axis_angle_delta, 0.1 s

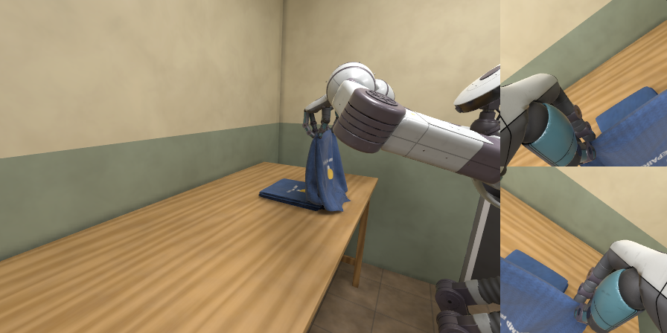R 718 -118 338, 2 0 -100, 100 4 2, 0, tips 21 48 153, 30 66 155, 6 63 153. L 718 95 335, 3 1 -100, -100 -1 -3, 0, tips 22 -38 154, 31 -58 153, 5 -59 154. Base. Camera 349 1118 454, 55 -80 -24, -82 -57 0

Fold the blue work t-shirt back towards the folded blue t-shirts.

right position: 2.1 0.1 -1.1; rotation: 0.03 1.00 0.00 2.1; thumb: 0.3 2.2 -0.8; index: -0.1 -1.7 -0.8; middle: 0.1 -0.5 -0.3
left position: 2.1 0.1 -1.1; rotation: -0.17 0.99 0.00 1.8; thumb: 0.3 -2.9 -1.0; index: -0.3 1.3 -0.6; middle: 0.1 0.6 -0.3
base: 0.0 0.0 0.0
